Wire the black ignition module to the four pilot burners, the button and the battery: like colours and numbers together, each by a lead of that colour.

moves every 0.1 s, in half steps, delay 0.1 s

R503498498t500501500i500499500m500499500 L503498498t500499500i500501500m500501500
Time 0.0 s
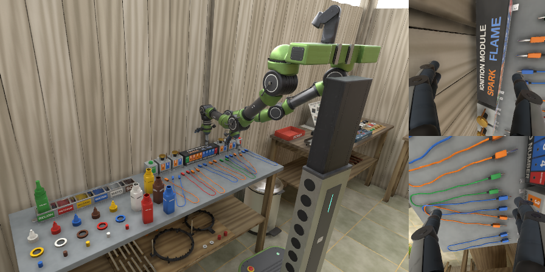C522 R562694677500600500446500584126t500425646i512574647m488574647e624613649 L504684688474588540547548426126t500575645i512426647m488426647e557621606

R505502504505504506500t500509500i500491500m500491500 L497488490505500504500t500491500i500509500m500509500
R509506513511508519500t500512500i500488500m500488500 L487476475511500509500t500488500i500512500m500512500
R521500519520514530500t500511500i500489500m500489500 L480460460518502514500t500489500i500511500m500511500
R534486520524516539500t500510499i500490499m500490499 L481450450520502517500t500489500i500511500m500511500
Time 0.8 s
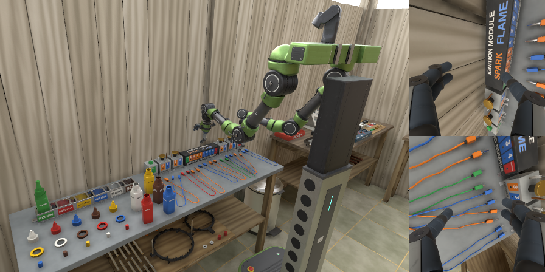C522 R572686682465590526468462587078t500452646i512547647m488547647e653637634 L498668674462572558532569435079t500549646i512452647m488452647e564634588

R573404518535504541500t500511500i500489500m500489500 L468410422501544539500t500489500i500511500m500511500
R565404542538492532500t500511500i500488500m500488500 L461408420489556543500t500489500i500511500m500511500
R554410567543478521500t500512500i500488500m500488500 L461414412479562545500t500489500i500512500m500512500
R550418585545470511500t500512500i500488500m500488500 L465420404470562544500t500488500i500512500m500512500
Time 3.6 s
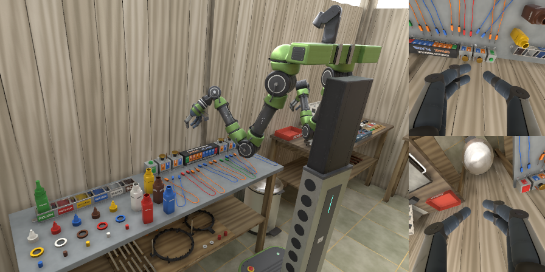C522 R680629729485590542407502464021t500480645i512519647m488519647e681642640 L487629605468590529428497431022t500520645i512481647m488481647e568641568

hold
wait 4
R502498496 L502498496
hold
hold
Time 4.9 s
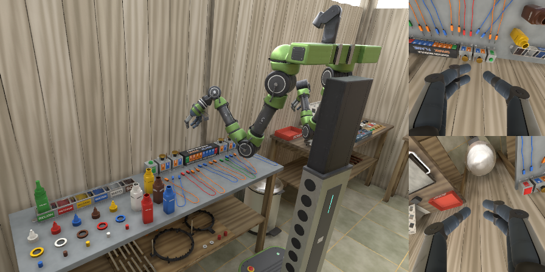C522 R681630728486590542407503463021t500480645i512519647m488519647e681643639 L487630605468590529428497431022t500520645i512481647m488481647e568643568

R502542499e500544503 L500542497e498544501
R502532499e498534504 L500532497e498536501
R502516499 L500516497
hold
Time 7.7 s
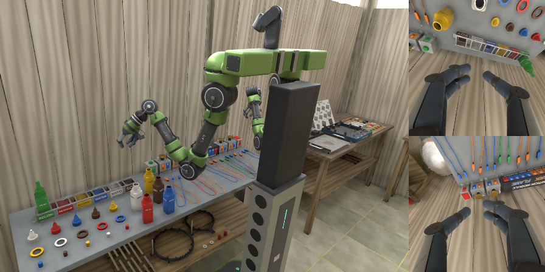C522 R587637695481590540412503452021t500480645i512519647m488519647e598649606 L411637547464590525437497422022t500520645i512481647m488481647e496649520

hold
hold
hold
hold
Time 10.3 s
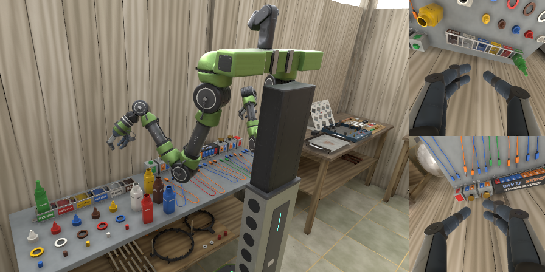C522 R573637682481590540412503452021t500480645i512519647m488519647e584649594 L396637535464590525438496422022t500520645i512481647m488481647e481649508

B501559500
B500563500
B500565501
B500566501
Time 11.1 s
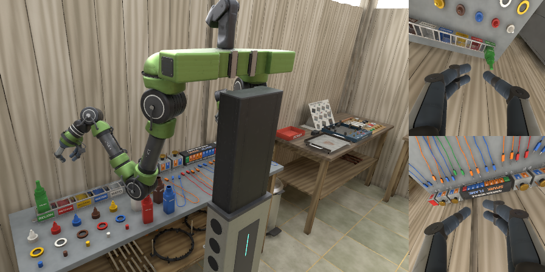C522 R530636648481590540413503451021t500480645i512519647m488519647e542649560 L355637500464590525438497422022t500520645i512481647m488481647e440649474

B500548501
B500540500
B500532500
B500523500
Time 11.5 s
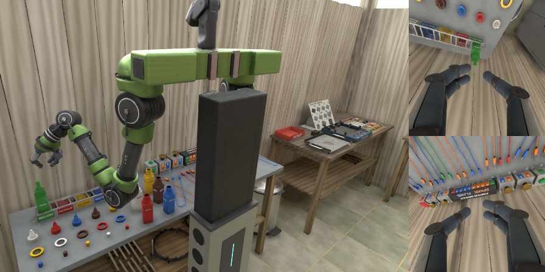C522 R516636636481590540413503451021t500480645i512519647m488519647e529649549 L341637488464590525438497422022t500520645i512481647m488481647e427649462

B500513500
hold
hold
hold
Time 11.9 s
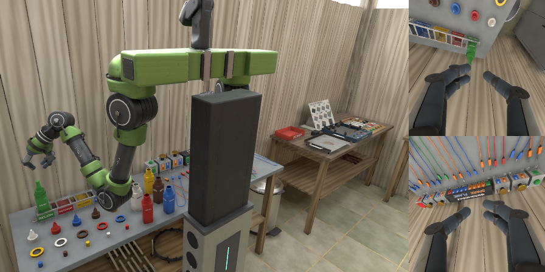C522 R514637635481590540413503451021t500480645i512519647m488519647e526649546 L339637486464590525438497422022t500520645i512481647m488481647e424649460

hold
hold
hold
R498500496 L498504496
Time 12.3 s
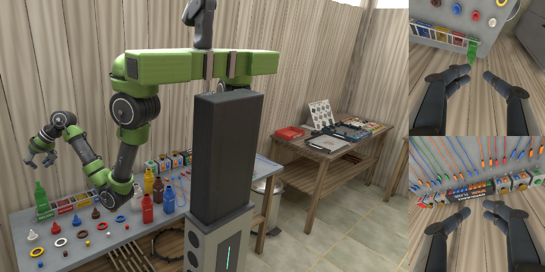C522 R515637635481590540413503451021t500480645i512519647m488519647e526649547 L339637486464590525438497422022t500520645i512481647m488481647e424649460

R501512498e499512502 L501512498e499512502
R503530500e499530502 L503528500e499530502
R504548498e500546500 L506546500e500546500
R503560500e502554494 L503560500e505554497
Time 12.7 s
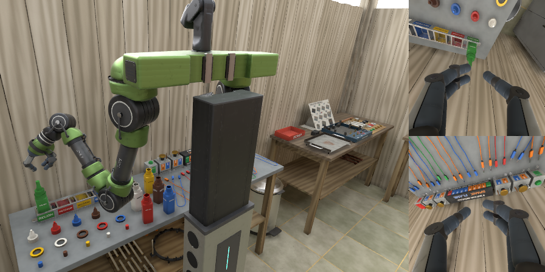C522 R514641635481590540413503451021t500480645i512519647m488519647e526654546 L339641486464590525438497422022t500520645i512481647m488481647e425654460

R501560498e502554494 L501560498e505554497
R501556498e500552497 L500556497e503552500
R503550497e500552500 L501550496e500552500
R503550497e499552502 L503550497e499552502
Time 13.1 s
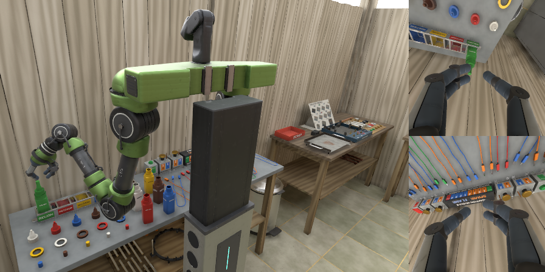C522 R514652635481590540413503451021t500480645i512519647m488519647e527663545 L339652486464590525438497422022t500520645i512481647m488481647e425663460

R501544498e498550506 L501544498e495550503
R501530498e495540512 L501530498e489540507
hold
L501502498
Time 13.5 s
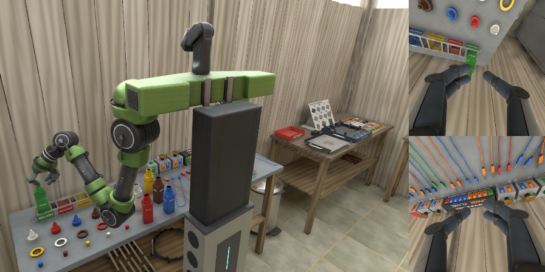C522 R515658635481590540413503451021t500480645i512519647m488519647e526670546 L339658486464590525438497422022t500520645i512481647m488481647e424671460

hold
hold
hold
hold
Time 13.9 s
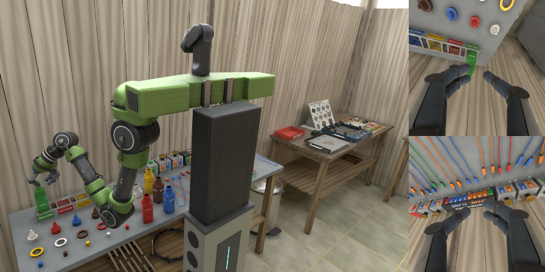C522 R515658635481590540413503451021t500480645i512519647m488519647e526670547 L339658486464590525438497422022t500520645i512481647m488481647e424670460

R508512512497498500500
R518524526494496498500
R531544547490494497500
R541560563488492495500
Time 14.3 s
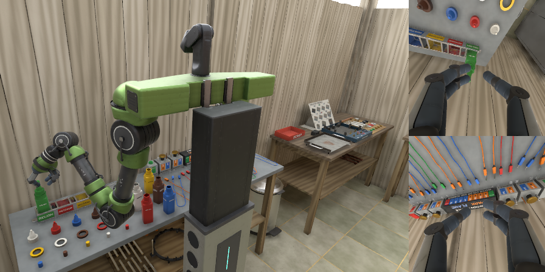C522 R518663640481592535414502449021t500480645i512519647m488519647e527670548 L339658486464590525438497422022t500520645i512481647m488481647e424670460

R550574577484492494500
R555580583482490493500
R558582586482488493500
R557584588482488493500
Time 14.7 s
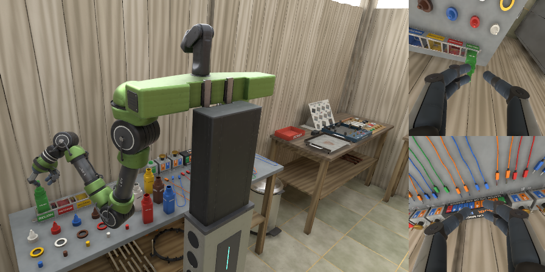C522 R526675653483595525417500444021t500480645i512519647m488519647e530667556 L339658486464590525438497422022t500520645i512481647m488481647e424670460

R557584588482488493500
R557584588484488491500
R557584588484488491500
R555582586485490490500
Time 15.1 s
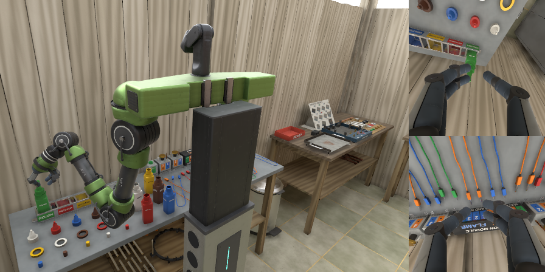C522 R537692670486598511422496438021t500480645i512519647m488519647e532661568 L339658486464590525438497422022t500520645i512481647m488481647e424670460

R549574578487490491500
R542562565488490492500
R529544546492492494500
R521526528495496496500
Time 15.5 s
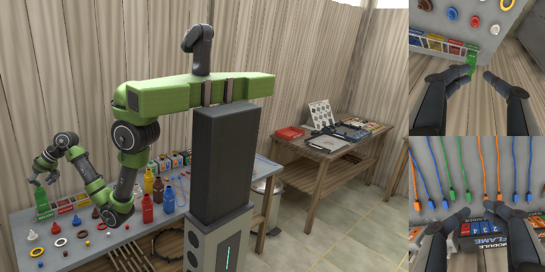C522 R543702681489599504425494434021t500480645i512519647m488519647e535652580 L339658487464590525438497422022t500520645i512481647m488481647e424671460

hold
R505502504
hold
hold
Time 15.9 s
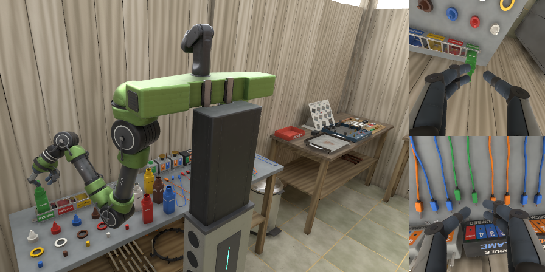C522 R545704682490599503425494434021t500480645i512519647m488519647e535650583 L339658486464590525438497422022t500520645i512481647m488481647e424671460

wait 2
R500514497500498500500
R503532497
R503550497500496500500
R503558497
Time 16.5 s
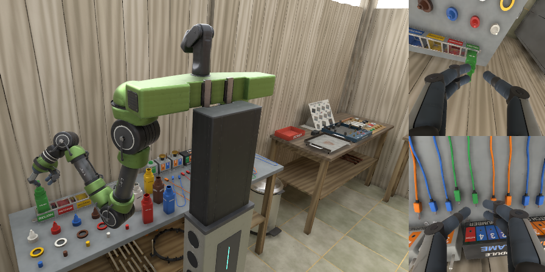C522 R545708682490599503426494433021t500480645i512519647m488519647e535650583 L339658486464590525438497422022t500520645i512481647m488481647e424671460

R503558497
R503554497
R501544498
R500534497
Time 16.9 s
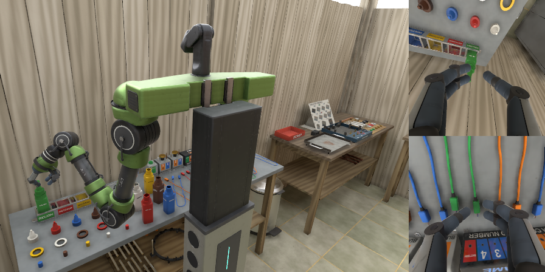C522 R545718682490599502426494432021t500480645i512519647m488519647e536650584 L339658486464590525438497422022t500520645i512481647m488481647e424671460

R500518497
R500508497
hold
Rt500499501
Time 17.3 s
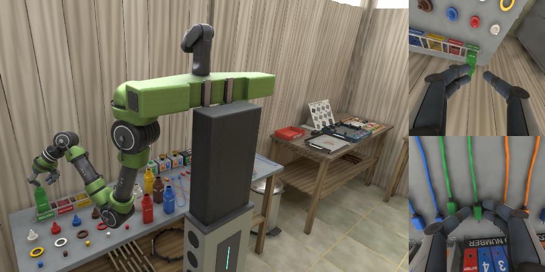C522 R545721683490599503426495432021t500481645i512519647m488519647e536649584 L339658486464590525438497422022t500520645i512481647m488481647e424670460

hold
Rt500502501i500495500m500495500
Rt500504501
Rt500504500i500495500m500495500
Rt500505500i500494500m500494500
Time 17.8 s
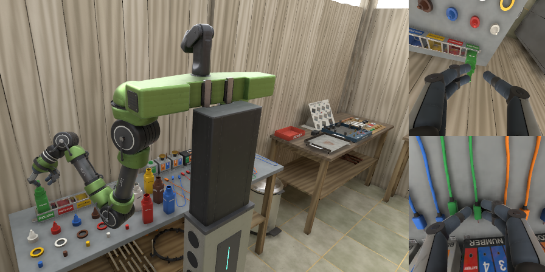C522 R546721683491599503426495432014t500483646i512514647m488515647e536649584 L339658486464590525438497422022t500520645i512481647m488481647e424670460

Rt500506500i500495500m500494500
Rt500501500i500497500m500497500
Rt500510495i500492496m500493496
Rt500520490i500485493m500485493
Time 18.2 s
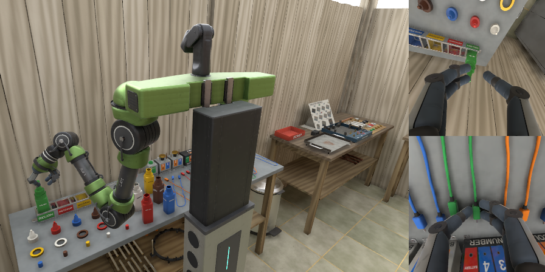C522 R545721683491599503426495432009t500485645i512511647m488511647e536649584 L339658486464590525438497422022t500520645i512481647m488481647e424671460

R500502494t500527485i500480490m500480490
R501488493t500525486i500480490m500480490
R505474491500500500500
R509458487t500521489i500482491m500482491
